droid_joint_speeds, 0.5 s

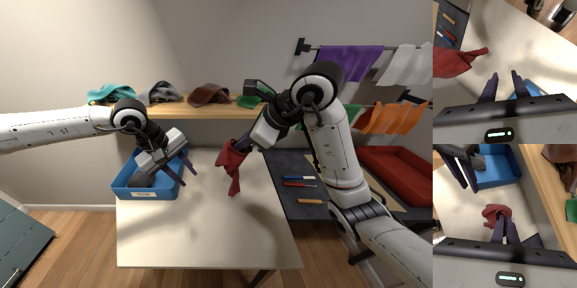R joints 56 14 -27 115 -133 115 -9, 512 -73 297, 47 33 -82, 83 -50 27, 8. L joints 98 44 -96 110 -86 67 -73, 469 95 198, 16 -31 -94, -62 70 -34, 38. Torso joints 395. Base. Head 0 38. Camera 156 0 577, 79 0 -61, 0 -100 0

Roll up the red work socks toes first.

[0.51, 0.14, -0.35, -0.39, 0.56, 0.00, 0.77, 0.94, 0.00, 0.00, 0.00, 0.00, 0.00, 0.00, 0.00, 0.70, -0.001, 0.000, 0.000, 0.000, 0.00, 0.00]
